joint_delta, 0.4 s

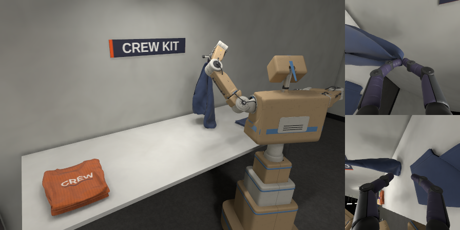R joints 95 64 -102 97 -17 27 -115, 516 -224 1026, 42 81 -41, 0 -45 -89, 39, tips 0 -28 146, 0 27 147. L joints 148 35 -107 71 -69 2 -54, 590 336 1368, 89 0 -46, 46 -2 89, 0, tips 0 6 146, 0 -9 145. Torso joints 473. Base. Camera -1187 874 1633, 92 -12 -37, -13 -99 1

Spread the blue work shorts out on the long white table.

R491502505495512511506501i500500500 L498480505478510492507500t500472482i500537476 B500500500
